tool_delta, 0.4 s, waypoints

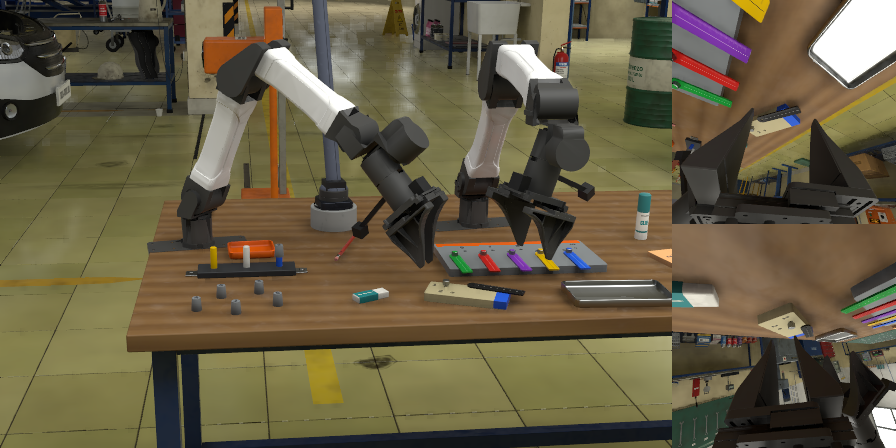R 154 514 1503, 58 72 -37, 56 -2 83, 26. L 349 489 1503, -30 95 -12, 45 3 -89, 75. Camera 574, 0 29 96, 100 -1 0

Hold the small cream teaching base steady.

R501500500500500500501 L482509512503502525500
